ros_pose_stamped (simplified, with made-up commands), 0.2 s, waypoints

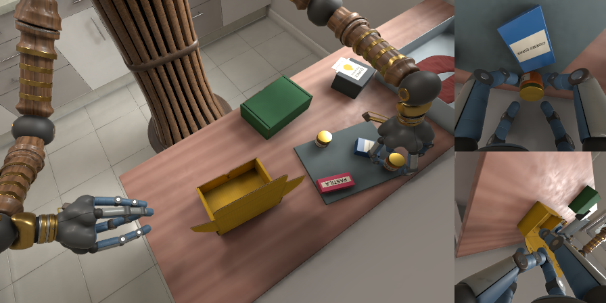R 719 -275 955, 9 74 -67, 8 67 74, 0, tips 0 26 161, 32 5 190, -1 34 189, -32 4 189. L 872 522 839, 31 13 -94, -88 41 -23, 69, tips 0 44 179, 45 0 179, 0 -45 179, -44 0 179. Base. Camera 960 -72 1575, -44 14 -89, 43 90 -8
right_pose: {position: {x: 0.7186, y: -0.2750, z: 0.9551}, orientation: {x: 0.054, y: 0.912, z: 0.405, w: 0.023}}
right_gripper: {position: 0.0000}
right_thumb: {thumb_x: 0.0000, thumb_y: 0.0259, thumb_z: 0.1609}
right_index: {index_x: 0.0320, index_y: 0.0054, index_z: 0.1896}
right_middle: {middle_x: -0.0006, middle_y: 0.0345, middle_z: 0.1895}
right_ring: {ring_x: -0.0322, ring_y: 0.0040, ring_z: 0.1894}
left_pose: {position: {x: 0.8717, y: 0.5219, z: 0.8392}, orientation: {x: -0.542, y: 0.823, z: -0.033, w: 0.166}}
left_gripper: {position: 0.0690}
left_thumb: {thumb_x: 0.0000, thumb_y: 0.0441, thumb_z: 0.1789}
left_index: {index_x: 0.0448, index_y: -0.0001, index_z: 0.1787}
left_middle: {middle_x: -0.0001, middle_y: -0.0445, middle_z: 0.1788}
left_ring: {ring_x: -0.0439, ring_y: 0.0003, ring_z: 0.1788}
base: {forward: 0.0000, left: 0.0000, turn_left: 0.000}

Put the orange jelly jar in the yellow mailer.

right_pose: {position: {x: 0.7184, y: -0.2750, z: 0.9555}, orientation: {x: 0.054, y: 0.912, z: 0.406, w: 0.023}}
right_thumb: {thumb_x: 0.0000, thumb_y: 0.0274, thumb_z: 0.1597}
right_index: {index_x: 0.0321, index_y: 0.0053, index_z: 0.1896}
right_middle: {middle_x: -0.0006, middle_y: 0.0355, middle_z: 0.1895}
right_ring: {ring_x: -0.0329, ring_y: 0.0037, ring_z: 0.1893}
left_pose: {position: {x: 0.8715, y: 0.5218, z: 0.8271}, orientation: {x: -0.542, y: 0.823, z: -0.035, w: 0.167}}
left_gripper: {position: 0.0609}
left_thumb: {thumb_x: 0.0000, thumb_y: 0.0401, thumb_z: 0.1779}
left_index: {index_x: 0.0388, index_y: -0.0001, index_z: 0.1777}
left_middle: {middle_x: -0.0001, middle_y: -0.0385, middle_z: 0.1778}
left_ring: {ring_x: -0.0379, ring_y: 0.0003, ring_z: 0.1778}
